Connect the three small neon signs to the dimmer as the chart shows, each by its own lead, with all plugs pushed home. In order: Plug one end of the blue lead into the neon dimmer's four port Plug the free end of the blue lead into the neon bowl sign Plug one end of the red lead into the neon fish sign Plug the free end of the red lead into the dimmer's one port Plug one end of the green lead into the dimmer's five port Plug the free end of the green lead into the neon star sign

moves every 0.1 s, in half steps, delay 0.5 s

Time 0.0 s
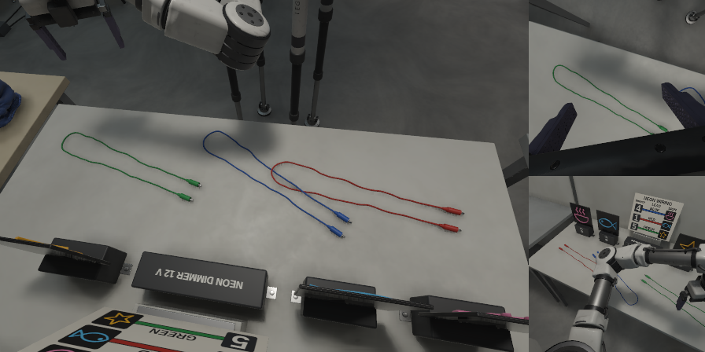C563 R405596377491599504593507535110e488581362

hold
B501502502
B502507506
B503514512
B505522519
B507528525
B509534529
B509538533
B510541536
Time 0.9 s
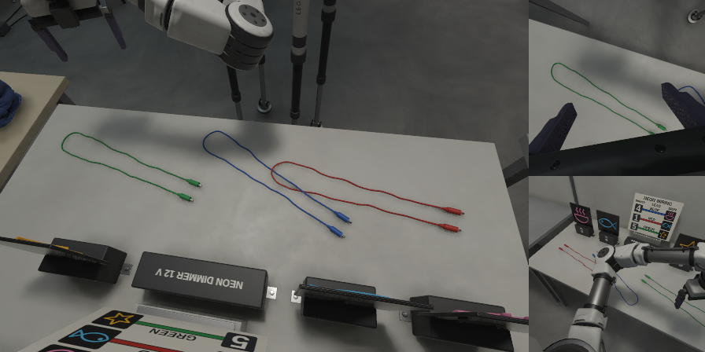C563 R408596374491600504593507536110e492581361

B510543538
B510544538
B510543537
B509540535
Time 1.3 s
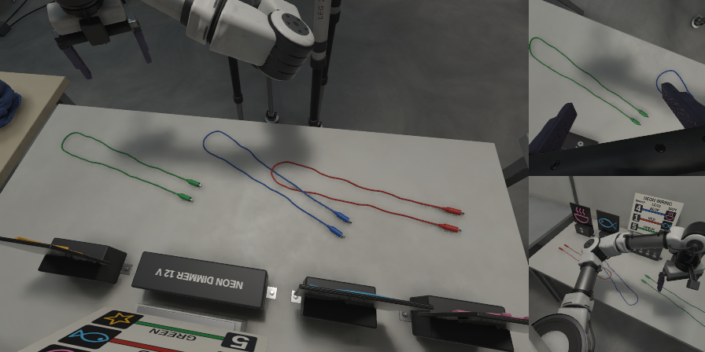C563 R429596359491599504590507543110e514581352

B509537532
B508533529
B507527524
B505520518
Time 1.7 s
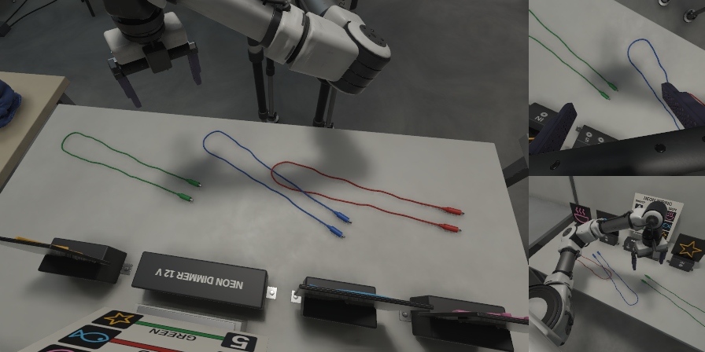C563 R460596340490599503585507553110e544581342

B503513512
hold
hold
hold
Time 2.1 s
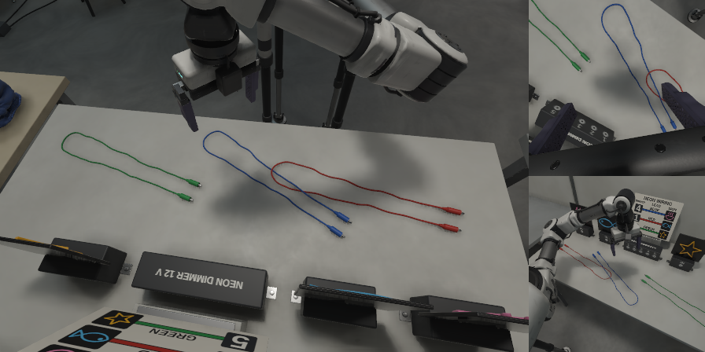C563 R485596328490599502580507560110e569581338

hold
hold
R516510492491518478460e502440504
R531522486481536458460e506390511
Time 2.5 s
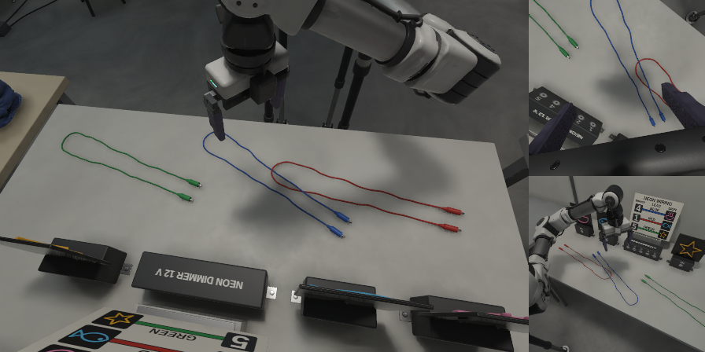C563 R491596326490599502579507561110e575581337

R542534481484556461460e521388523
R545542479494568476500e535416533
R549550477502578483460e544426542
R551550476505584484460e538442539
